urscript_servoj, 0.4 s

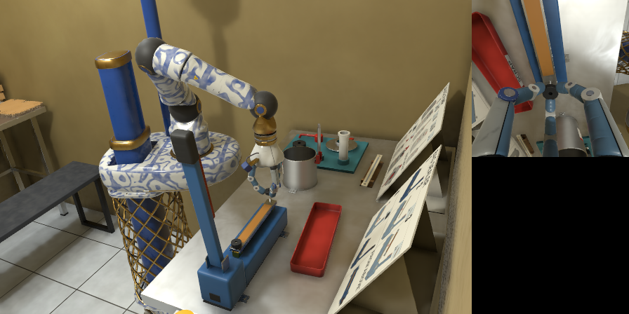R joints 95 44 68 108 -47 62 -127, 367 -311 928, 0 -1 -100, -49 87 -1, 21, tips 0 -18 146, 16 9 146, -16 9 147. Torso joints 514. Base. Camera 476 -1286 1533, -17 88 -45, 98 15 -10
servoj([1.6517, 0.7660, 1.1923, 1.8818, -0.8211, 1.0837, -2.2113])
rq_move(217)
set_thumb([0.000, -0.018, 0.146])
set_index([0.016, 0.009, 0.146])
set_middle([-0.016, 0.009, 0.147])
set_torso([0.514])
set_base([0.000, 0.000, 0.0000])

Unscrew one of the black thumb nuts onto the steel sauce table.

servoj([1.7106, 0.5429, 1.2152, 2.0524, -0.7248, 0.8576, -1.7865])
rq_move(244)
set_thumb([0.000, -0.009, 0.142])
set_index([0.006, 0.004, 0.141])
set_middle([-0.004, 0.000, 0.140])
set_base([0.000, 0.000, 0.0001])
